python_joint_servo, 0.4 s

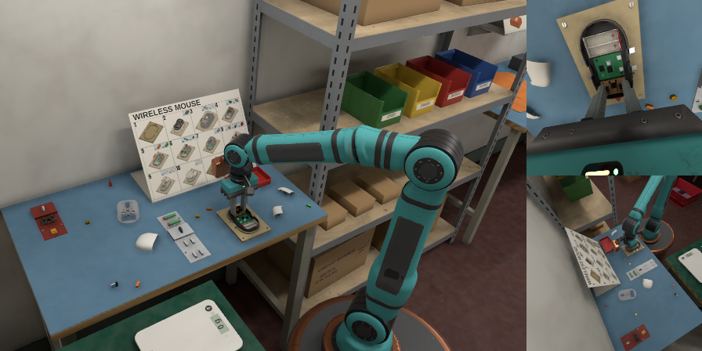R joints -1 -7 120 0 67 26, 559 5 836, 0 0 -100, 43 90 0, 29. Camera -23 1037 1829, 36 -73 -58, -87 -49 8
arm.servo_j([-0.010, -0.118, 2.095, -0.002, 1.165, 0.458])
arm.gripper.move(0.029)

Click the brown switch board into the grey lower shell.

arm.servo_j([-0.010, -0.113, 2.106, -0.002, 1.148, 0.458])
arm.gripper.move(0.020)
